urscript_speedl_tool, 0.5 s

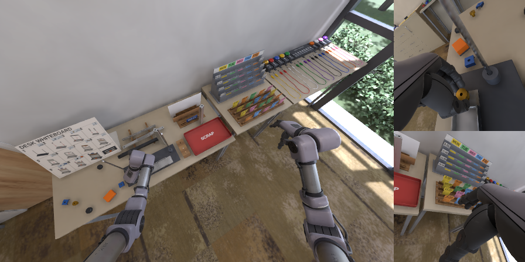R 400 599 277, 0 100 0, 0 0 100, 96, tips 15 -12 123, 26 105 124, 5 106 125, -16 106 122, -40 102 103. L -407 903 126, -1 100 1, 62 0 79, 23, tips 15 -28 124, 22 -67 125, 5 -65 125, -11 -40 66, -27 -38 59. Base. Head 0 63. Camera 950, 0 89 45, 100 0 0

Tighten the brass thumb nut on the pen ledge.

speedl(in_tool([0.000, 0.000, 0.000, 0.00, 0.00, 0.00]), a=5) # right
rq_move(0) # right
set_thumb([0.000, 0.000, 0.000]) # right
set_index([0.000, 0.000, 0.000]) # right
set_middle([0.000, 0.000, 0.000]) # right
set_ring([0.000, 0.000, 0.000]) # right
set_little([0.000, 0.000, 0.000]) # right
speedl(in_tool([-0.001, 0.001, 0.000, 0.00, -0.01, -0.64]), a=5) # left
rq_move(247) # left
set_thumb([0.001, -0.031, -0.010]) # left
set_index([-0.001, 0.015, -0.004]) # left
set_middle([0.000, 0.014, -0.007]) # left
set_ring([0.000, 0.000, -0.005]) # left
set_little([0.001, 0.000, -0.004]) # left
set_base([0.000, 0.000, 0.000])
set_head([0.00, 0.00])
